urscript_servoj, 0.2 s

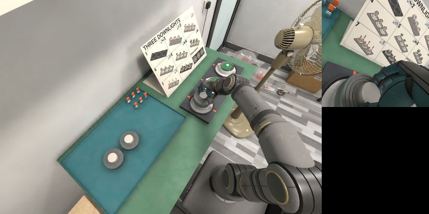R joints 59 -14 9 125 25 36 -35, 339 -247 96, 1 1 -100, 87 -50 0, 31, tips 13 17 104, 20 61 105, 4 60 105. Torso joints 479. Base. Camera 234 185 688, 34 -38 -86, -80 -60 -5
servoj([1.0325, -0.2430, 0.1575, 2.1734, 0.4317, 0.6344, -0.6162])
rq_move(158)
set_thumb([0.013, 0.017, 0.104])
set_index([0.020, 0.061, 0.105])
set_middle([0.004, 0.060, 0.105])
set_torso([0.479])
set_base([0.000, 0.000, 0.0000])

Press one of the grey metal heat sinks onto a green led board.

servoj([1.0281, -0.2301, 0.1514, 2.1890, 0.4378, 0.6039, -0.6354])
rq_move(205)
set_thumb([0.017, 0.054, 0.089])
set_index([0.018, 0.040, 0.098])
set_middle([0.004, 0.043, 0.098])
set_base([0.000, 0.000, 0.0001])
